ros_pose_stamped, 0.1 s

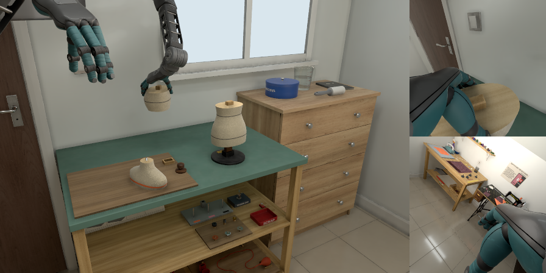R 456 -233 553, 2 7 -100, 97 -25 0, 96, tips 15 -12 123, 21 106 124, 4 106 125, -13 107 122. L 92 483 316, -17 43 -89, 93 36 -1, 96, tips 14 8 123, 21 -107 123, 4 -111 123, -12 -112 119. Base. Camera 896 -635 649, -42 82 -38, 89 45 -1
right_pose: {position: {x: 0.4555, y: -0.2325, z: 0.5529}, orientation: {x: -0.792, y: -0.610, z: -0.029, w: 0.021}}
right_gripper: {position: 0.0960}
right_thumb: {thumb_x: 0.0149, thumb_y: -0.0120, thumb_z: 0.1231}
right_index: {index_x: 0.0211, index_y: 0.1056, index_z: 0.1242}
right_middle: {middle_x: 0.0040, middle_y: 0.1063, middle_z: 0.1253}
right_ring: {ring_x: -0.0125, ring_y: 0.1067, ring_z: 0.1216}
left_pose: {position: {x: 0.0925, y: 0.4834, z: 0.3161}, orientation: {x: -0.552, y: -0.799, z: -0.131, w: 0.197}}
left_gripper: {position: 0.0960}
left_thumb: {thumb_x: 0.0144, thumb_y: 0.0080, thumb_z: 0.1234}
left_index: {index_x: 0.0213, index_y: -0.1071, index_z: 0.1231}
left_middle: {middle_x: 0.0043, middle_y: -0.1114, middle_z: 0.1233}
left_ring: {ring_x: -0.0123, ring_y: -0.1119, ring_z: 0.1194}
base: {forward: 0.0000, left: 0.0000, turn_left: 0.000}

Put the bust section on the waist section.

right_pose: {position: {x: 0.4555, y: -0.2324, z: 0.5529}, orientation: {x: -0.791, y: -0.610, z: -0.029, w: 0.021}}
left_pose: {position: {x: 0.1333, y: 0.5094, z: 0.3391}, orientation: {x: -0.607, y: -0.759, z: -0.144, w: 0.187}}
left_gripper: {position: 0.0872}
left_thumb: {thumb_x: 0.0114, thumb_y: -0.0200, thumb_z: 0.1244}
left_index: {index_x: 0.0204, index_y: -0.0855, index_z: 0.1273}
left_middle: {middle_x: 0.0053, middle_y: -0.0943, middle_z: 0.1253}
left_ring: {ring_x: -0.0115, ring_y: -0.0998, ring_z: 0.1224}
